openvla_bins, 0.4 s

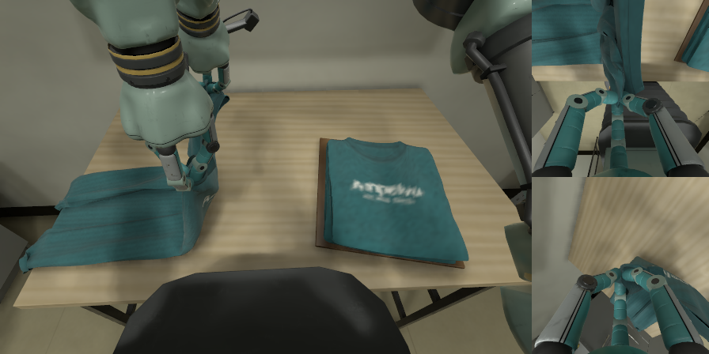R -116 -187 507, -14 23 96, 2 97 -23, 2, tips 0 -6 147, 7 8 147, -10 6 146. L -104 -3 355, 0 64 77, 84 -42 35, 1, tips 0 5 147, 10 -6 142, -5 -8 148. Base. Head -3 50. Camera 537, 0 -64 -77

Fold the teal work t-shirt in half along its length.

141 127 129 128 128 128 83 128 128 128 128 128 128 128 128 128 142 128 128 128 128 128 75 128 128 128 128 128 128 128 128 128 128 141 128 128 128
